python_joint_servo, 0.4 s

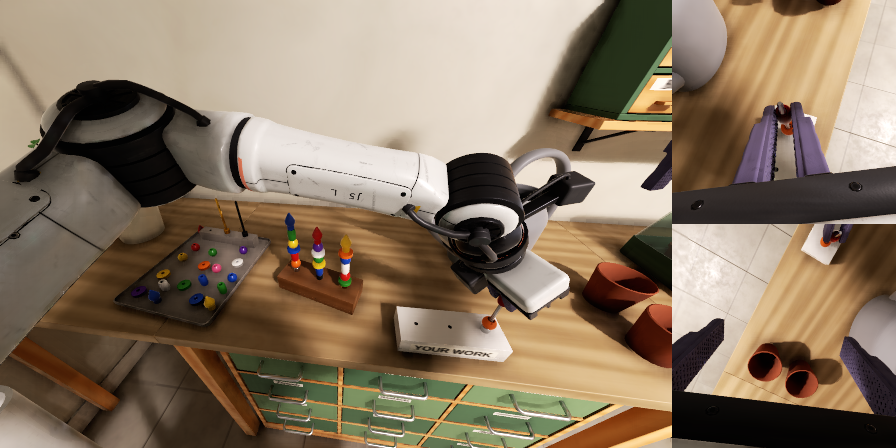R joints 155 55 -125 84 -58 115 -85, 392 -387 327, 0 0 -100, 94 34 0, 128. L joints 110 -3 -97 93 -93 50 39, 411 -235 143, 26 -56 -79, -90 -43 0, 16. Torso joints 306. Base. Head 6 35. Camera 158 9 442, 81 9 -57, 10 -99 0
right.servo_j([2.705, 0.951, -2.181, 1.459, -1.012, 2.003, -1.481])
right.gripper.move(0.128)
left.servo_j([1.919, -0.048, -1.685, 1.625, -1.624, 0.870, 0.673])
left.gripper.move(0.016)
torso.move(0.306)
base.move(0.000, 0.000, 0.000)
head.move(0.104, 0.611)

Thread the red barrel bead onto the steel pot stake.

right.servo_j([2.705, 0.952, -2.181, 1.461, -1.012, 2.003, -1.481])
left.servo_j([1.872, -0.065, -1.768, 1.644, -1.718, 0.797, 0.739])
left.gripper.move(0.000)
